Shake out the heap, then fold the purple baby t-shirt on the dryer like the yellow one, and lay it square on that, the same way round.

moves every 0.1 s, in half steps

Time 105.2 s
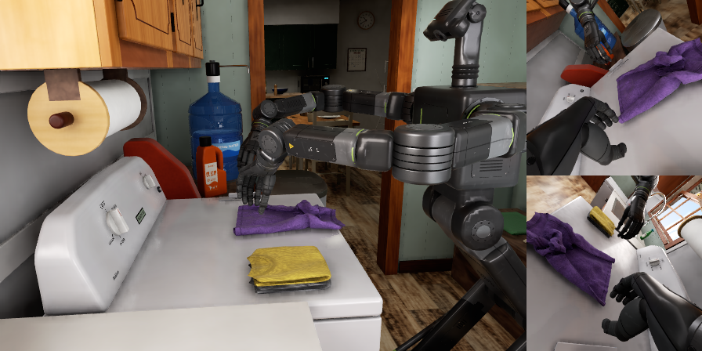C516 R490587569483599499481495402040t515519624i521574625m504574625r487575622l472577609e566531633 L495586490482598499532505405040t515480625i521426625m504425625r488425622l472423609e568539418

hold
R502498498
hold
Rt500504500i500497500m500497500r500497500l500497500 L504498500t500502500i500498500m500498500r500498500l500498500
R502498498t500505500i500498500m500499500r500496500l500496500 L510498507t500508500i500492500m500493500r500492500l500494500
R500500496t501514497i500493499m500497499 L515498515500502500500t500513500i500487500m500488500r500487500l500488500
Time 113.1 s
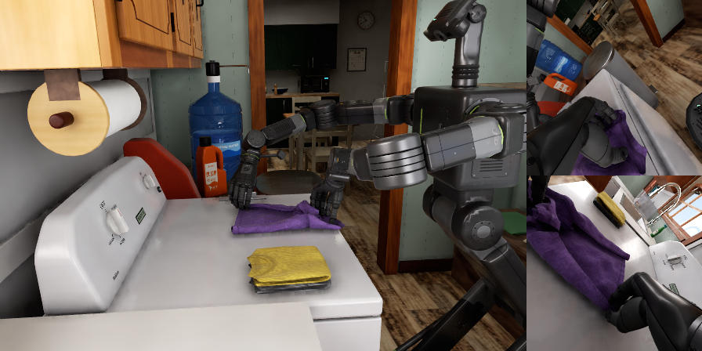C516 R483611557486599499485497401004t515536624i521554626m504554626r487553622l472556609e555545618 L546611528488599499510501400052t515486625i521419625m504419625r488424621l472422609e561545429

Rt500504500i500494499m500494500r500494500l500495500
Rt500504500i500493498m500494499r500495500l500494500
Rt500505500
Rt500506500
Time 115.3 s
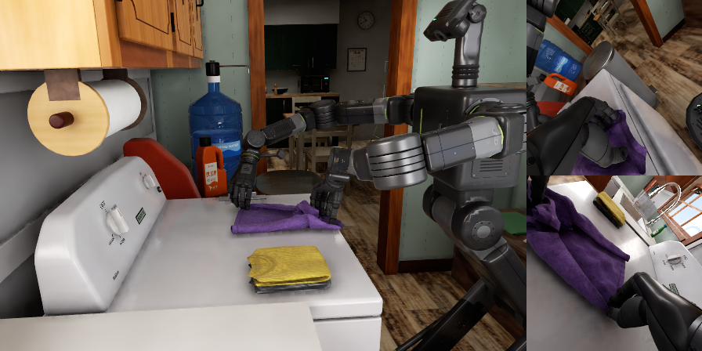C516 R483611556486599499485497401000t515539625i521550626m506549626r487547622l472549609e555544617 L546611529488599499510501400052t515486625i521419625m504419625r488424621l472422609e561545429

R498480496502496500500
R498476494502496500500
R499476490502496500500
R499478488502496502500
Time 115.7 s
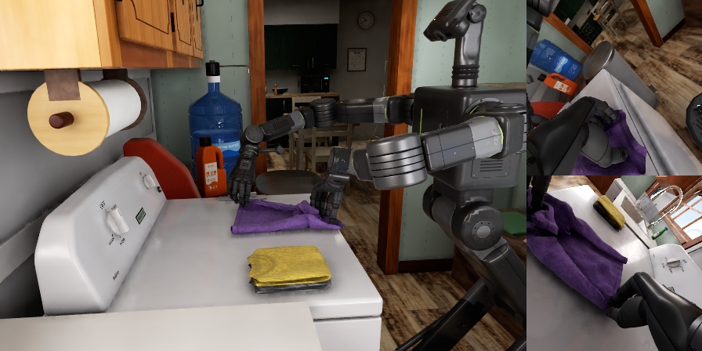C516 R482607555486599500488498401000t515540625i521550626m506549626r487547622l472549609e554543616 L546611529488599499510501400052t515486625i521419625m504419625r488424621l472422609e561545429

R497478482506494502500
R495480478510494503500
R496484472512494503500
R496488468514494503500
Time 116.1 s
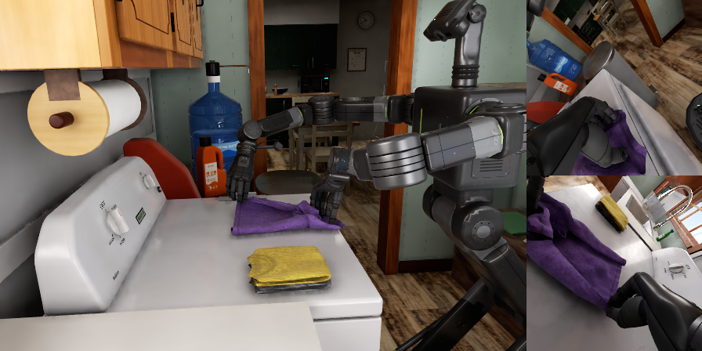C516 R481603551484599505492504400000t515540625i521550626m506549626r487547622l472549609e552540612 L546611529488599499510501400052t515486625i521419625m504419625r488424621l472422609e561545429

R496494470514496503500e488478465
R496498472512498505500
R496498470512498505500
R498504470512498505500
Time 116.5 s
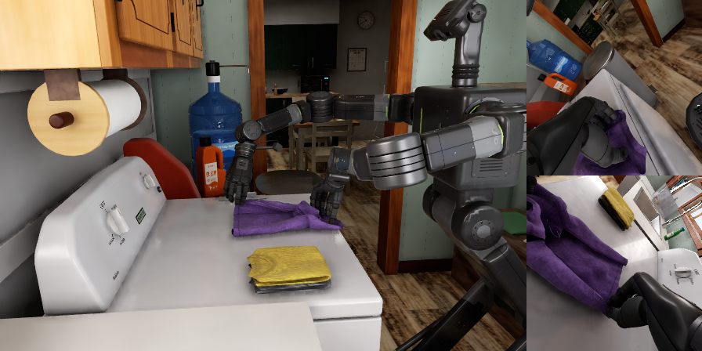C516 R479603545482597515495514401000t515540625i521550626m506549626r487547622l472549609e549536605 L546611528488599499510501400052t515486625i521419625m504419625r488424621l472422609e561545429

R498504472512498505500
R498506474512498505500
R497508476512498505500
R499510480512498505500
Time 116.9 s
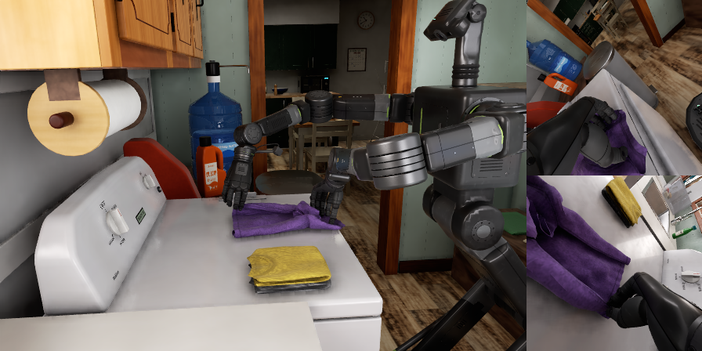C516 R478605540478595523495522403000t515540625i521551626m506549626r487547622l472549609e547535598 L546611528488599499510501400052t515486625i521419625m504419625r488424621l472422609e561545429

R501510484510498505500
R503508488506498504500
hold
R502500498
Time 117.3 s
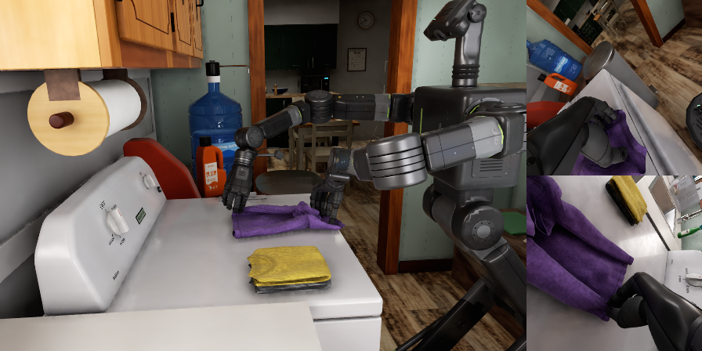C516 R478607538476594526496526403000t515540625i521551626m506549626r487547622l472549609e547535595 L546611528488599500510501400052t515486625i521419625m504419625r488424621l472422609e561545429

hold
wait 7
R502490500
R500484500498498500500
R498476500496498500500
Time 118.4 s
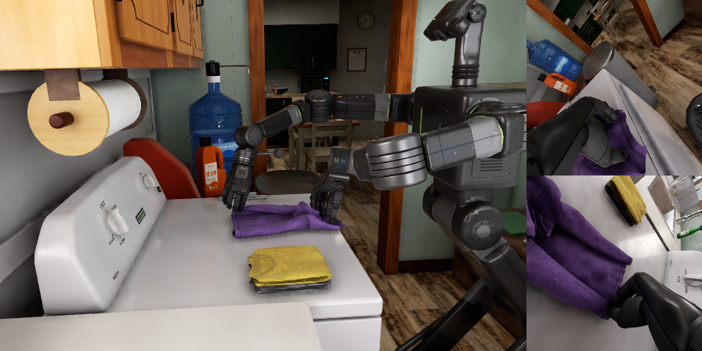C516 R478605538476594525496525403000t515540625i521551626m506549626r487547622l472549609e547535595 L546611528488599500510501400052t515486625i521419625m504419625r488424621l472422609e561545429

R498474500494498500500
R496476500492498500500
R496482500
R496492492500500500500
